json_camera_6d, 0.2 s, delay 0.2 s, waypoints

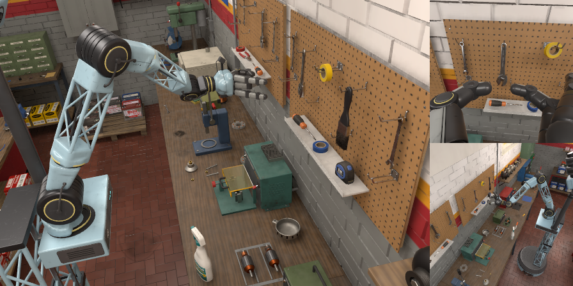R 165 -266 1514, 97 -19 18, 25 51 -82, 35, tips 0 -30 158, 30 124 157, 0 28 160, -30 125 157. Camera 1476, -10 -84 -54
{"arm": {"position": [0.165, -0.266, 1.514], "rotation": [-0.065, -0.839, -0.541, 0.250, 0.511, -0.822], "gripper": 0.035, "thumb": [0.000, -0.030, 0.158], "index": [0.030, 0.124, 0.157], "middle": [0.000, 0.028, 0.160], "ring": [-0.030, 0.125, 0.157]}}

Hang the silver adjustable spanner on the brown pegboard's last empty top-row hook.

{"done": true}
